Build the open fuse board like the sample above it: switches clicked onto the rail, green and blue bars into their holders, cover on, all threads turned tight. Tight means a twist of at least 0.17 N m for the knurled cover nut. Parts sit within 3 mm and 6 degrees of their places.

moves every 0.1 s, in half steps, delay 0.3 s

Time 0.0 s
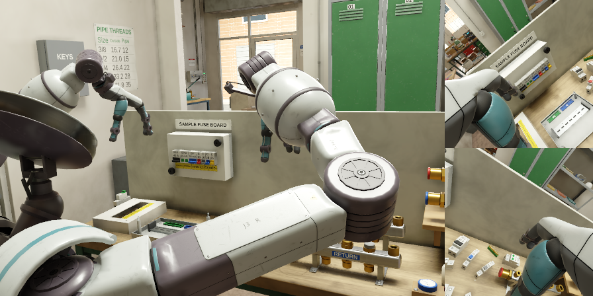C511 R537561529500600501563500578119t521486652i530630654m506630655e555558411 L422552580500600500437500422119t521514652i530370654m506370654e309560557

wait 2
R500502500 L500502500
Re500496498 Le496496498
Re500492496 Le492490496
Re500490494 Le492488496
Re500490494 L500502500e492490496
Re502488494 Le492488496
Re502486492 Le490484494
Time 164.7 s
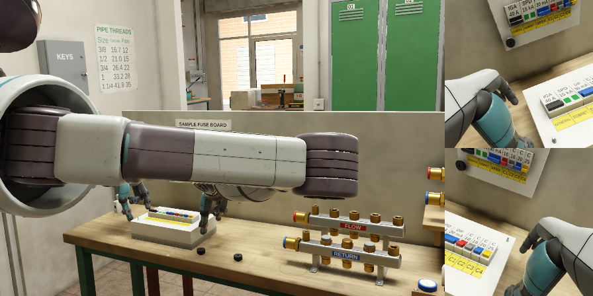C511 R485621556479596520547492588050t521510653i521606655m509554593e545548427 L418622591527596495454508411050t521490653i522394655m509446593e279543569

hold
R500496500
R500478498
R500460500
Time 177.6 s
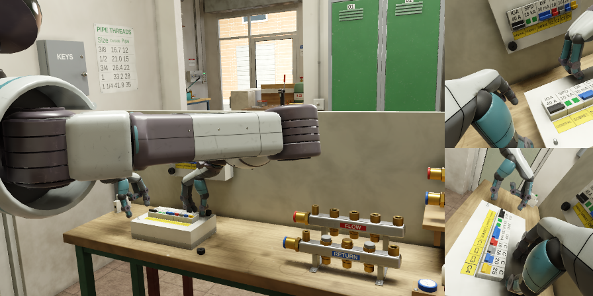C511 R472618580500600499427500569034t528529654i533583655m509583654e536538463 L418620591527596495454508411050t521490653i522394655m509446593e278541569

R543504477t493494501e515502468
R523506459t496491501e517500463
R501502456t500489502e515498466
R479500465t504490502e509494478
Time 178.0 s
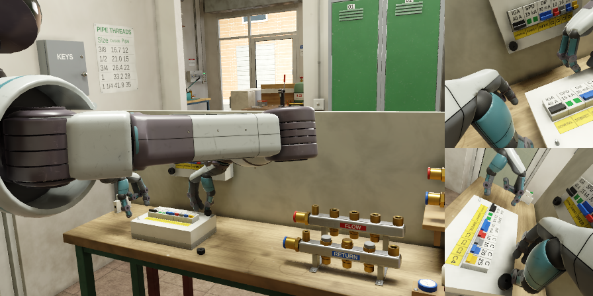C511 R478617584500600499427500569021t522542651i533583655m509583654e535540465 L418620591527596495454508411050t521490653i522394655m509446593e278541569

R463500479t507495501e502494496
R458500501t507500501e494496514
R463500523t506504500e489500528
R483500539t503506500e485502534
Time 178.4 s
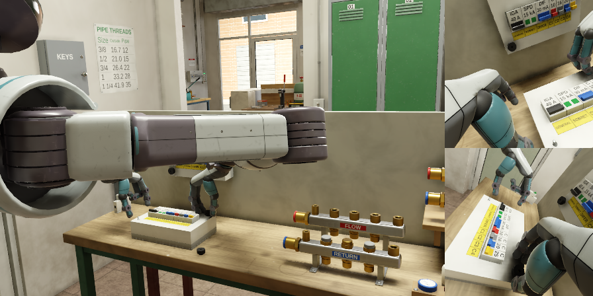C511 R478618575500600500427500569035t516527654i533583655m509583654e538539458 L419620591527596495454508412050t521490653i522394655m509446593e279541569

R501502544t500508499e483506535
R525500535t496508499e491506518
R543502521t491504499e498508502
R548504496t491499499e507508482
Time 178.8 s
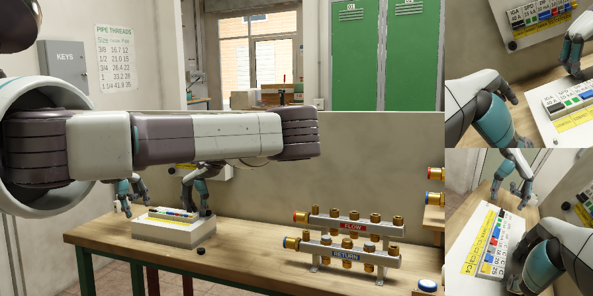C511 R472618580500600499427500569035t529528654i533583655m509583654e536539463 L418620591527596495454508411050t521490653i522394655m509446593e278542569

R543504477t492494500e515504468
R525504461t495490501e517500463
R503504456t499488503e517498463
R479500463t504489503e509494478
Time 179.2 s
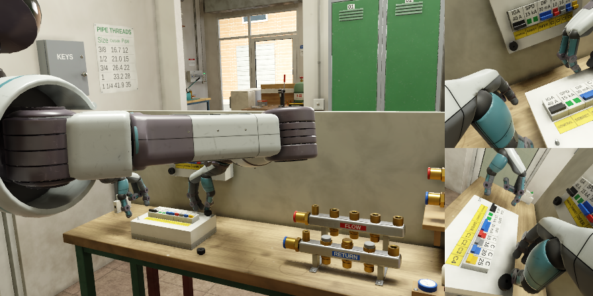C511 R479617583500600499427500569020t520543651i533583655m509583654e535540465 L418620592527596495454508411050t521490653i522394655m509446593e278541569

R463502477t507494502e504494492
R458500503t508499501e494496514
R465502523t506502500e487500530
R483500539t503506499e485502532
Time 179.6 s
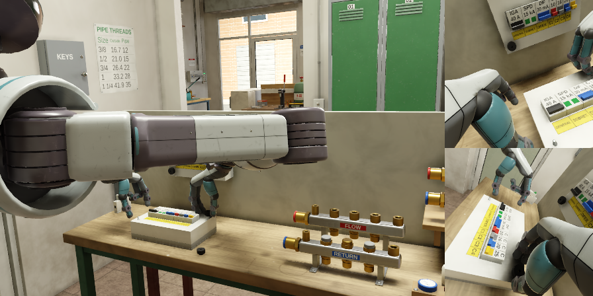C511 R480618576500600500427500569033t515529653i533583655m509583654e538539458 L419620591527596495454508412050t521490653i522394655m509446593e279541569

R501500542t500508499e485506532
R525502535t495509499e491508518
R543500523t491505499e498508502
R550502498t489500500e507506482
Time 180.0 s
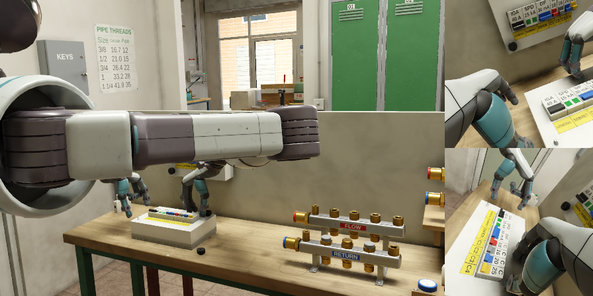C511 R472618579500600499427500569037t527525654i533583655m509583654e536539463 L418620591527596495454508411050t521490653i522394655m509446593e279541569

R543506479t492495500e513506470
R527504477t495491501e511502476
Rt499489502
R502502496t501491502
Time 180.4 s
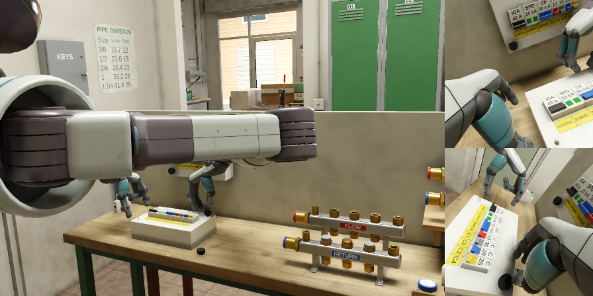C511 R479618583500600499427500569020t520542651i533583655m509583654e535540465 L418620591527596495454508411050t521490653i522394655m509446593e278541569

Rt503494502
Rt504497501
R502500500
R500500490t503501500
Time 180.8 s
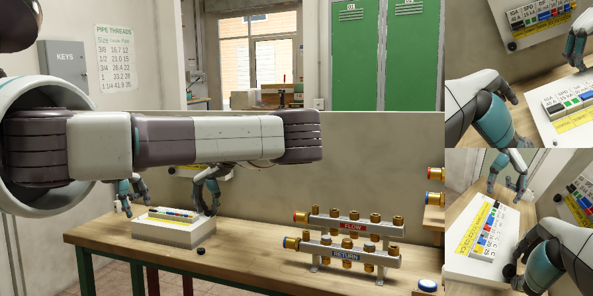C511 R481618580500600500427500568032t517531653i533583655m509583654e536540462 L418620591527596495454508411050t521490653i522394655m509446593e279541569

R495500474t503502500
R487500468t503503499
R475500473t503504499
R470500487t502504499
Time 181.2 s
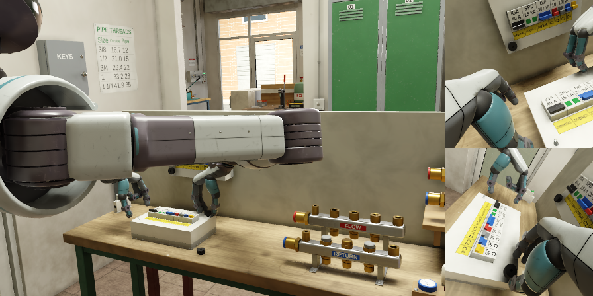C511 R481618579500600499427500569034t520529654i533583655m509583654e537540461 L418620591527596495454508411050t521490653i522394655m509446593e279541569

R468500503t502505499e496492512
R470500515e491492522
R477500525t499504500e487498530
R489500532t498503500e487502528
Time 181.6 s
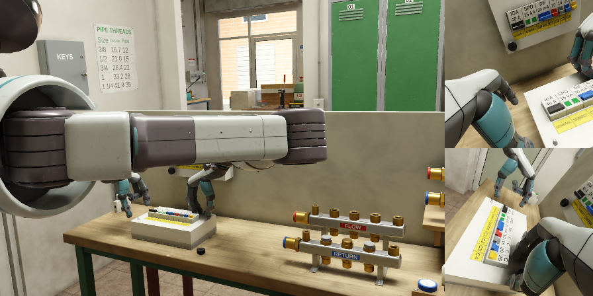C511 R477618574500600500427500569032t522530653i533583655m509583654e538540458 L418620591527596495454508411050t521490653i522394655m509446593e279541569

R501502532e487506526
R517500531t496501500e491506518
R527502523t496499500e496506506
R534504509t496497500e502508498
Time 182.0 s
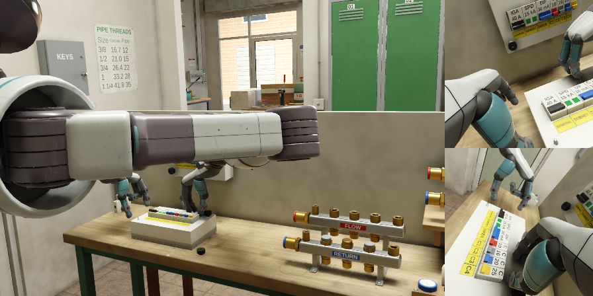C511 R472618580500600499427500569027t525535653i533583655m509583654e536539464 L418620591527596495454508411050t521490653i522394655m509446593e279541569

R538500497t497495501e508504486
R533502483t497493501e511502476
R525502471t499492501e513500470
R513500464t501492501e515498468
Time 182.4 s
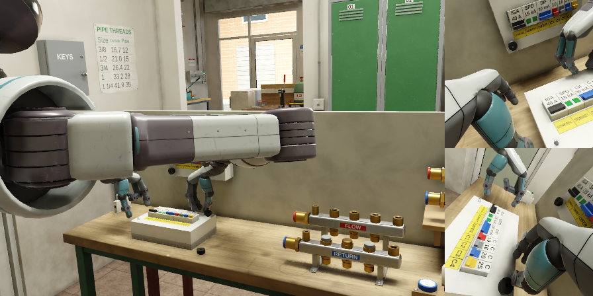C511 R476618584499600499427500569024t522539652i533583655m509583654e534540466 L418620591527596495454508411050t521490653i522394655m509446593e278541569

R503500460t503494501e515496466
R501502468t504497501e511498472
R503502482t502500500e505498484
Rt501503500
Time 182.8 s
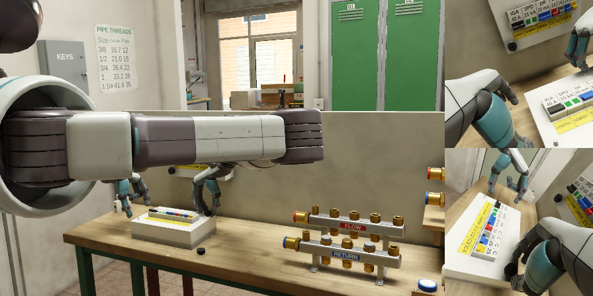C511 R482618578500600500427500569032t518531653i533583655m509583654e537540460 L418620591527596495454508411050t521490653i522394655m509446593e279541569

hold
hold
hold
Rt500502500i500499500m500499500
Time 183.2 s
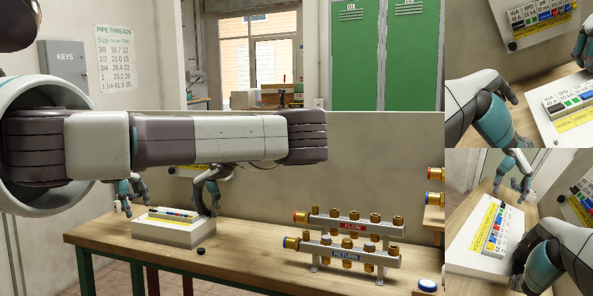C511 R482618575500600500427500569032t521530653i533583654m509583654e538540456 L418620591527596495454508411050t521490653i522394655m509446593e279541569

Rt500506500i500495500m500495500
Rt500509500i500492500m500492500
Rt500505500i500490500m500495500
Rt500500499i500495500m500495500
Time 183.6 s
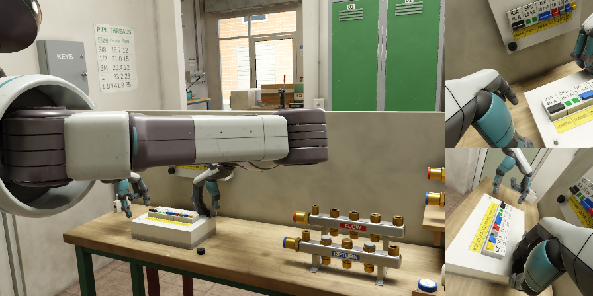C511 R482618575499600499427500569030t521533653i533583654m509583654e538540456 L418620591527596495454508411050t521490653i522394655m509446593e279541569

Rt500503499i500500499m501500500
R500504500t502518495i499494497m500494497
Rt504533489i498487495m499487494
R500502500500502500500t505542482i497481493m498482491
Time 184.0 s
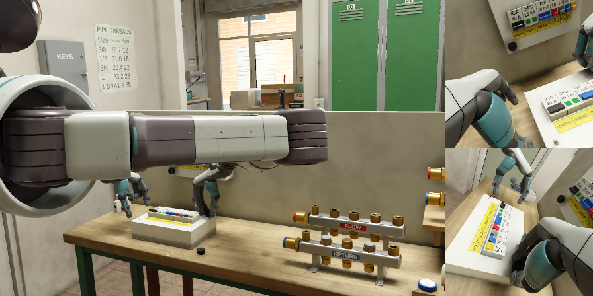C511 R482618575499600500427500569018t521537653i534575655m509575655e538540456 L418620591527596495454508411050t521490653i522394655m509446593e279541569

R500502500500518500500
R498500502500536500500
R500502502500550498500i497482493e508462488
R500502502500556498500t503536484i497484494m501485493
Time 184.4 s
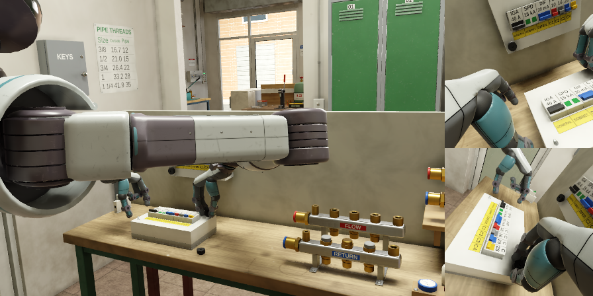C511 R482618574499600499429500570012t523542653i534574654m507573653e538540456 L418620591527596495454508411050t521490653i522394655m509446593e279541569

R500502502500558500500t504533486i497485495m501486494e506492486
R500502504500560500500t506531487i497487495m501487494e503532484
R500502502500562500500t508529489i497489496m500488494e502560486
R500502502502568500500t508526491i497490497m500489495e498568494
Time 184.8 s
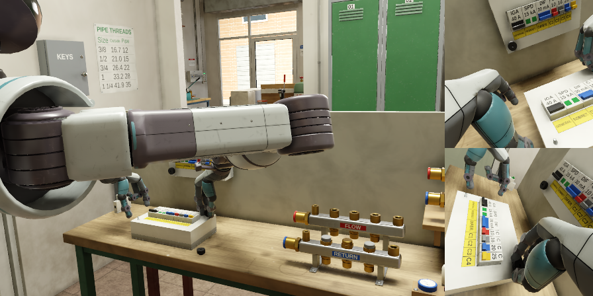C511 R482618574499600499457501590011t519542653i535573653m508574653e540534454 L418620591527596495454508411050t521490653i522394655m509446593e278542569

R500500502502574498500t507524491m499490495
R502500504502578498500t506523492i497490497
R502500504500578498500
R502500504500578498500t506524492i497490496m500490496e476520553
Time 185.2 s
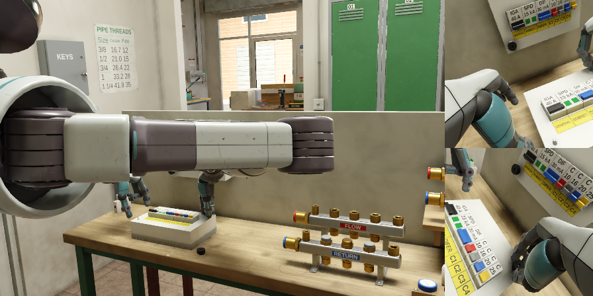C511 R481618574498600499502501600012t519542653i535574654m509574654e540543451 L418620591527596495454508411050t521490653i522394655m509446593e279541569

R502500502500578498500t507525491i497489496
R502500502500568498500
R502500502498556498500e474508551
R502500502498534498500t509526491
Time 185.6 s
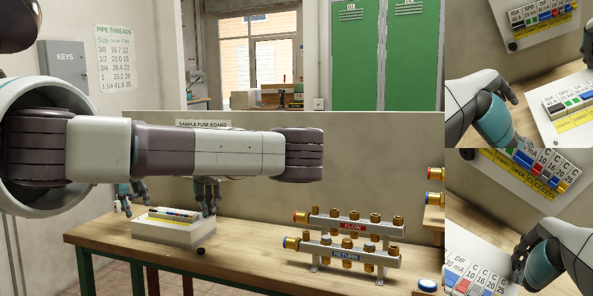C511 R481618574498600500555501584012t518541653i534573654m508574654e537549458 L418620591527596495454508411050t521490653i522394655m509446593e278541569

hold
R504500500498504498500
Rt511526491m499488495
Rt510522493i497491497m499490496
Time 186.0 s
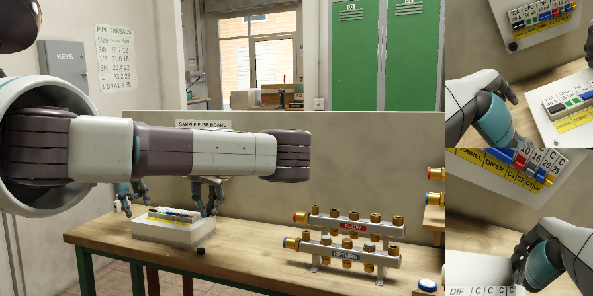C511 R481619575498600501579501562012t517541653i534573654m509575654e532551467 L418620591527596495454508411050t521490653i522394655m509446593e279541569

Rt504509498i499496499m500496498
Rt500499500i500501500m501500500
Rm501501500
Ri500501500m500501500
Rt501500500i500501500m500501500
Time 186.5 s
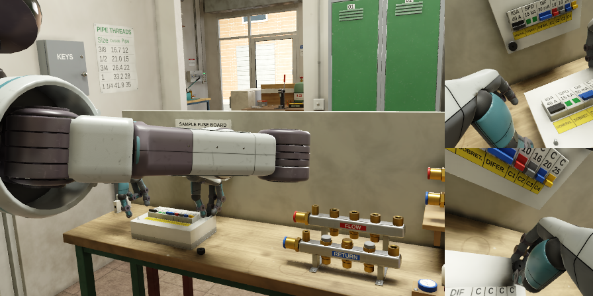C511 R481619575498600500579501562013t517540653i534573654m508575654e532551468 L418620591527596495454508411050t521490653i522394655m509446593e279541569

Rt500499500i500502500m500503500
Rt501495500i500507500m500506500
Rt503493500i499509500m500506500
R500500500t504493500i499508500
Rt505495500i499503500m500502500
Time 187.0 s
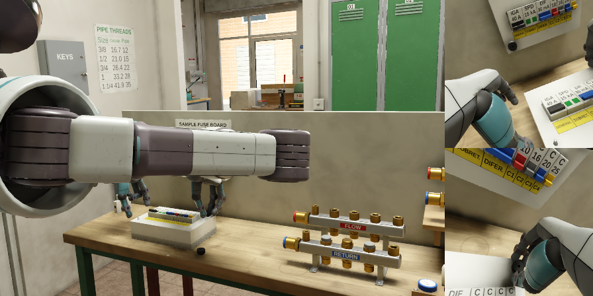C511 R482618575498600500579501561017t517538653i535575654m509576654e532551468 L418620591527596495454508411050t521490653i522394655m509446593e279541569

Rt504495500
Rt504496500
hold
Rt501497501
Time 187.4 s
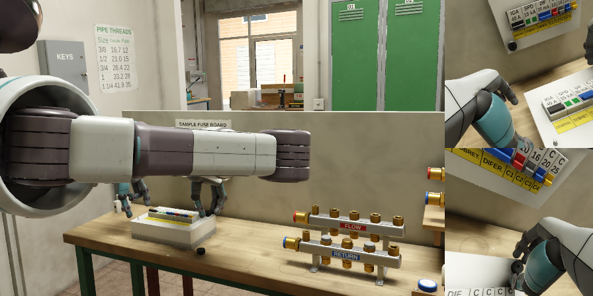C511 R482618575498600500579501561030t520533653i534584654m509583654e532551468 L418620591527596495454508411050t521490653i522394655m509446593e279541569

hold
Rt499497501
Rt499494501i500503500m500504500 L500498500
R500486500t498489501i500506500m500507500 L500484500
R500468498t498485501i500509500m500510500 L498464500
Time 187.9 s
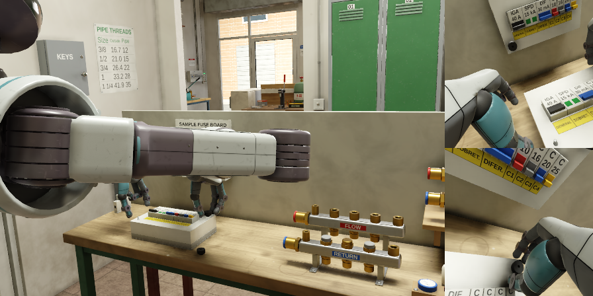C511 R482618575498600500579502561031t524532653i534584654m509583654e532551468 L418620591527596495454508411050t521490653i522394655m509446593e279541569

R497454480502492500500t498484500 L478450509500500504500
R495456454502482500500t498488500 L453450520502500510500e465462483
R494472432500474500500t499500499 L427460530502500514500e453460473
R491488420500468500500t500506500 L413472535503500518500
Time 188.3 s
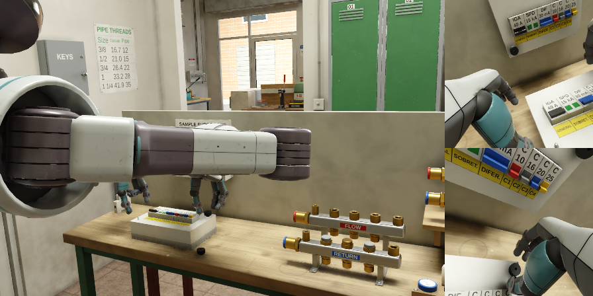C511 R482614575498600500579501561048t522522654i534591654m509591654e532550468 L418615591527596495454508412050t521490653i522394655m509446593e278540569

R491506414500466500500t500507500e535492411 L407484541503500520500
R491516414500466502500e531492407 L407488543503500520500
R491526414498464502500t500502500 L411490541503500518500
R493536414500464502500 L419494537503500518500
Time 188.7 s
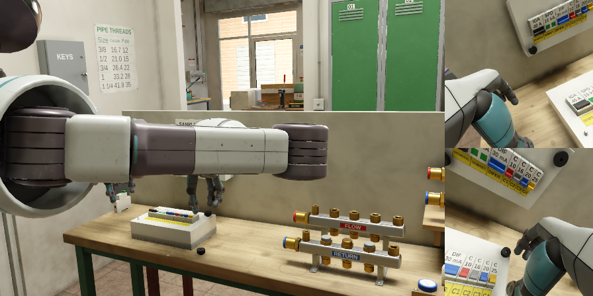C511 R480609560499600501565500576053t521520653i534593654m509594654e538547455 L402608598516599497454505412050t521491653i522394655m509446593e268533564

R494548426500470502500 L435498528502500514500
R496556442500478502500 L457498519502500510500
R497554464498486502500e503512462 L476500513500500506500
R497544482498492500500e501508484 L492502506
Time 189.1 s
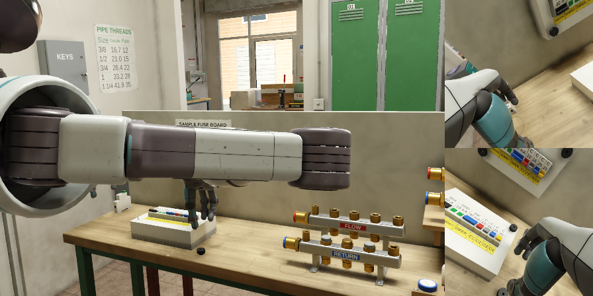C511 R478615542499600501543500590051t521522653i534593654m509594654e544547435 L383606607504600499453501412050t521491653i522394655m509446593e258531556

R500524496 L498500504500500502500e502492502
R500512500
hold
hold
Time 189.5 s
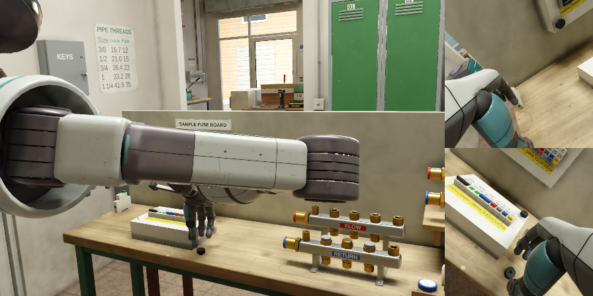C511 R477625535499600500535501594051t521522653i534593654m509594654e545549425 L378606609501600499453500412050t521491653i522394655m509446593e255531554

R500516500m500499500 L500502498
R500532500t500504500i500496500m500496500
R498540500502500500500t500505500m500495500
R500534500m500495500
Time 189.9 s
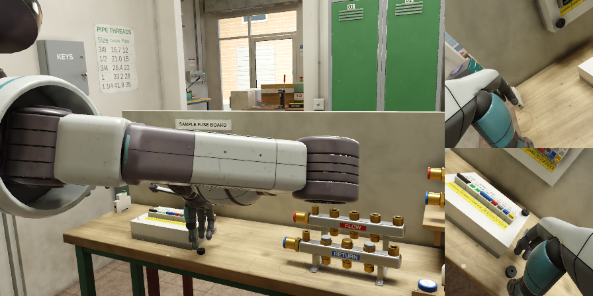C511 R477626535499600500535501594051t521522653i534593654m509594654e545550426 L378605609500600500453500412050t521491653i522394655m509446593e256530554

R500520500t500504500i500496500m500495500
R500508498t500504500m500495500
Rt500504500i500496500m500496500
R500500500t500504500i500496500m500495500
